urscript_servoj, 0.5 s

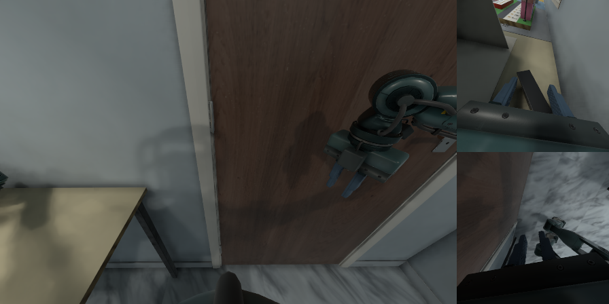R joints 109 65 -90 122 -74 100 118, 362 -258 163, 1 0 -100, -86 -52 -1, 25. L joints 86 65 -124 36 -131 49 97, 425 858 34, 3 88 -47, 100 -3 0, 62. Torso joints 266. Base. Head 0 35. Camera 117 0 431, 82 0 -57, 0 -100 0
servoj([1.9081, 1.1304, -1.5677, 2.1324, -1.2878, 1.7444, 2.0548]) # right
rq_move(197) # right
servoj([1.4943, 1.1282, -2.1650, 0.6338, -2.2937, 0.8468, 1.6977]) # left
rq_move(111) # left
set_torso([0.266])
set_base([0.000, 0.000, 0.0000])
set_head([0.0009, 0.6096])

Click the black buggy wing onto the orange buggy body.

rq_move(210) # left
set_head([0.0038, 0.6104])
